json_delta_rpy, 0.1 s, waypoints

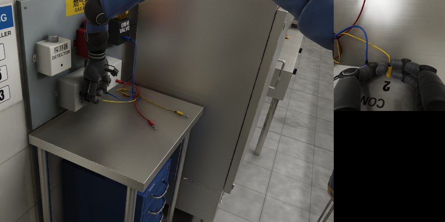R 273 -1011 86, -8 -9 -99, 89 44 -12, 3, tips 0 -14 159, 15 10 161, -15 14 161. Base. Camera 818 -37 701, -60 -63 -50, -77 62 13

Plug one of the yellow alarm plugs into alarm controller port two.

{"arm": {"position": {"x": 1.0, "y": -2.7, "z": -0.9}, "rotation": {"roll": -0.5, "pitch": -0.2, "yaw": -0.5}, "grip": 0.00, "thumb": {"thumb_x": 0.0, "thumb_y": 16.9, "thumb_z": -11.5}, "index": {"index_x": 0.0, "index_y": -12.9, "index_z": -8.5}, "middle": {"middle_x": 0.0, "middle_y": -16.4, "middle_z": -9.1}}, "base": {"forward": 0.0, "left": -0.3, "turn_left": 0.0}}
